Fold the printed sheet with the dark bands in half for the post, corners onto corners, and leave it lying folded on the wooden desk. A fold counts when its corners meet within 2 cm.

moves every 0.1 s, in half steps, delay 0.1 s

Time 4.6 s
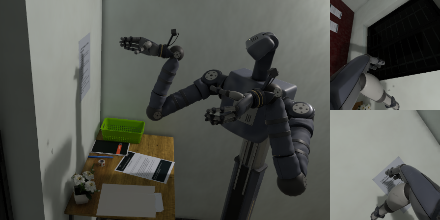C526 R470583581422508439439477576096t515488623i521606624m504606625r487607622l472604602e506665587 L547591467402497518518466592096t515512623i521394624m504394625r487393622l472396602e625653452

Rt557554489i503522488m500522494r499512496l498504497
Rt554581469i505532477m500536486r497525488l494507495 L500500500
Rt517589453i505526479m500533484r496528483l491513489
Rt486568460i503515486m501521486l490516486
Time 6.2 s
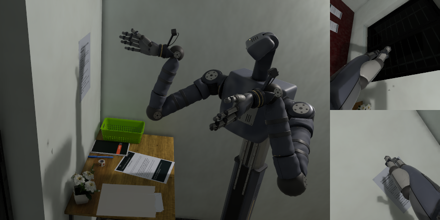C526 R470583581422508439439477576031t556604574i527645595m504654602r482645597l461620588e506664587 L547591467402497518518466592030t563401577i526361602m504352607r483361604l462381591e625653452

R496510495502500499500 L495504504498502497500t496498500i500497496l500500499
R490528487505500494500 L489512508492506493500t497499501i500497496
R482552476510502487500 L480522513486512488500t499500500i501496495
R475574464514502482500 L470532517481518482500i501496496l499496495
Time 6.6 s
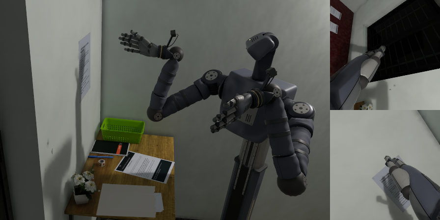C526 R469586580422510439438477575030t556604574i527643597m504654602r482645597l461621588e507667587 L546592468402500520519468593029t556396575i526359600m505347602r483355597l461381590e625653452

R473588458516502481500e536556515 L464538522479520478500i501498497
R476594461518502481500 L464538525477520480500i500499498
R480598467518502481500 L466540528477522480500i500501501
R486600471517502480500 L469540528476524481500
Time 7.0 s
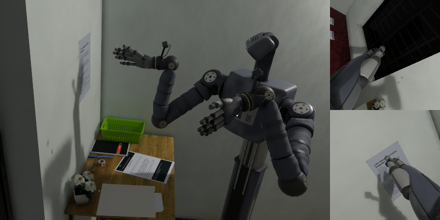C526 R463605572423528442436477574030t556604574i527643597m504654602r482645597l461621588e515678590 L539601472407518532528479594030t555396574i527356596m505347602r483355597l461380589e626653452

R491600474518502481500e545548526 L472542526477524482500
R495600476518502481500e546544531 L472542526477524482500
R497602480518502481500e547542530 L473542528477524482500
R501604484518502481500e550540527 L474542529478526484500
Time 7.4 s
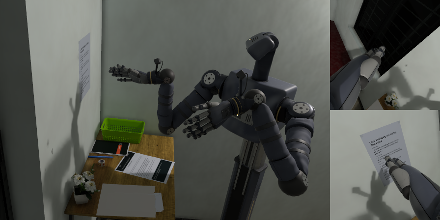C526 R461627566427546449434476571030t556604574i527643597m504654602r482645597l461621588e525688595 L533610479418537543542490590030t555396574i527356597m505347602r483355597l461379588e626653452

R506604488518502484500e550538530 L477544530478526484500
R510604490518502484500e551534532 L477544530478526487500
R516604495518502484500e554530532 L479544528478528487500
R522602499518500484500e555526534 L482544529477528490500
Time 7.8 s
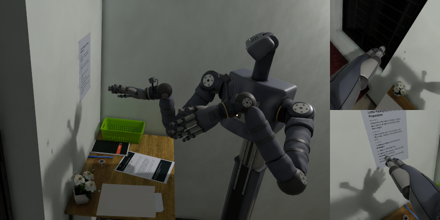C526 R462651564433561457432475569030t556604574i527643597m504654602r482645597l461621588e536697602 L528621485432554550559499581030t555396574i527357597m505347602r483355597l461379588e625652452

R526602501518500484500e554524535 L483544528477528490500
R528600504518500484500l500499501e554520535 L483544530478530491500
R532600509518500484500l500502497e555516536 L483542530478530491500
R537598512518500484500e556512538 L484546529480530493500
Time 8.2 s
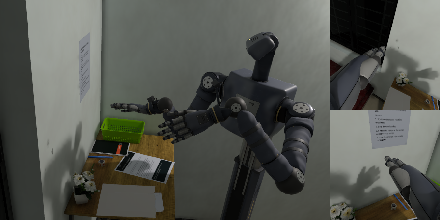C526 R468673564441574466430474566030t556604574i527643597m504654602r482645597l461621588e548702610 L524631492448567553575506566030t555396574i527357597m505347602r483355597l461379588e623652453

R541596514518500484500e554510539 L487544530481530494500
R545594516518500484500e554506539 L489546528481532494500
R548590521518500484500l499502497e554504539 L490544530479532496500
R551588524516500485500e556502541 L490544530480532497500
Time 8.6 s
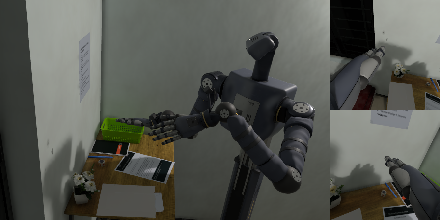C526 R477695568450584477427473562030t556604574i527643597m504654602r482645597l461621588e560705618 L522641498465578552589510545030t555396574i527357597m505347602r483355597l461379588e621652454

R555586526516498485500e556498541 L490544530482532499500
R556584528518498487500e554494539 L490546530482532499500
R557582530518498487500e553492540 L492546529483532500500
R561582532516498485500e552488539 L492544529484534502500l500501501
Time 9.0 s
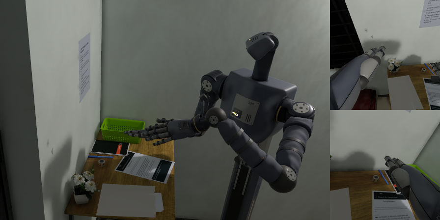C526 R489713574459591488423473558030t556604574i527643597m504654602r482645597l461620589e572704627 L520651504478586547597513521030t555396574i527357597m505347602r483355597l461379588e618653456

R562580533515498486500e550486537 L493544528484534502500l500498497
R562578533515498486500e548484537 L493544528484534505500
R564576535515498486500e544482535 L494546529484534505500
R566574535513496488500e542480533 L494546529485534506500
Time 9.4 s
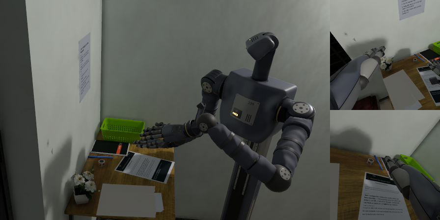C526 R502731581469595499420474554030t556604574i527643597m504654602r482645597l461620589e583701635 L519661510488591541598516493030t555396574i527357597m505347602r483355597l461380589e615655459

R566576538513496488500e540482530 L494546529486534508500l499498497
R565576536513498488500e524482532 L494546529486534508500
R554578529510498490500e512484523 L494546529487534510500
R537580522508498494500e501492512 L494548532488534511500
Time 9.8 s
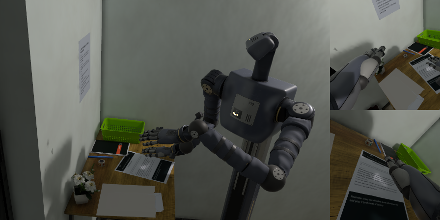C526 R517748590477597508416477550030t556604574i527643597m504654602r482645597l461620588e591697643 L518671516493594533592519466030t555396574i527357597m505347602r483355597l461380588e612658462

R521570512e490500503 L495552534488532511500
R508548504502500499500e486504498 L495550536490532513500
R501526502 L496552538489534516500
R500510500 L497556540489534516500
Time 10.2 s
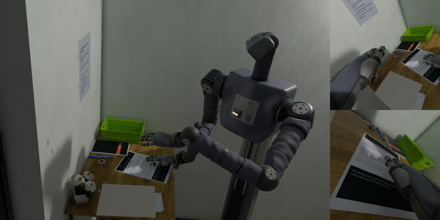C526 R522762593480597511415477548030t556604574i527643597m504654602r482645597l461620588e590696644 L516682523492596526579522443030t555396574i527357597m505347602r483355597l461380588e609662466

R500502500 L499560546489530516500
L501564554492528516500
L501554552494522512500
L503536538
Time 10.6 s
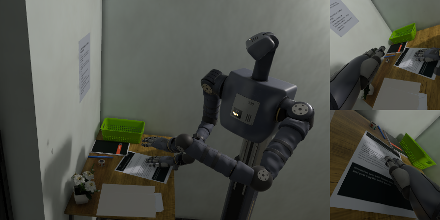C526 R522764593480597511415477548030t556604574i527643597m504654602r482645597l461621588e589697644 L516695533486597521561525425030t555396574i527357597m505347602r483355597l461380588e606668473

L504518522
hold
hold
hold
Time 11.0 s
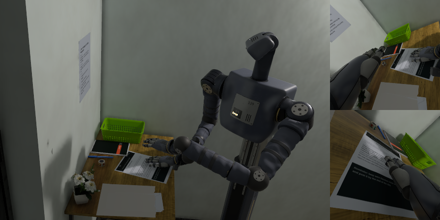C526 R522764593480597511415477548030t556604574i527643597m504654602r482645597l461621588e589697644 L516700539485597521557525422030t555396574i527357597m505347602r483355597l461380588e606671476

L500500500
R500504500
R500510500
R500514500
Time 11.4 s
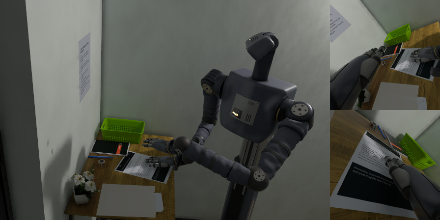C526 R522764593480597511415477548030t556604574i527643597m504654602r482645597l461621588e589697643 L516700539485597521557525422030t555396574i527357597m505347602r483355597l461379588e606671476

R500516500
R500514500
hold
Rl500499500
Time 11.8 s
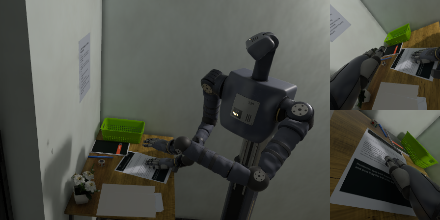C526 R522767593480597511415477548030t556604574i527643597m504654601r482645597l461621588e589697643 L516700539485597521557525422030t555396574i527357597m505347602r483355597l461379588e606671476

hold
Rm501499501
R500502500l499504495
R502506499m501498501
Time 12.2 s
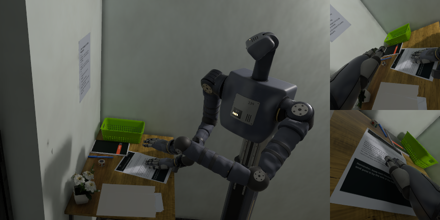C526 R522767593480597511415477548030t556604574i527643597m504654601r482645597l461618591e589697642 L516700539485597521557525422030t555396574i527357597m505347602r483355597l461379588e606671476

R504508499
R510504503499498498500
R518502507499496498500r500499501
R524502509499494498500m500498502 Ll500501500
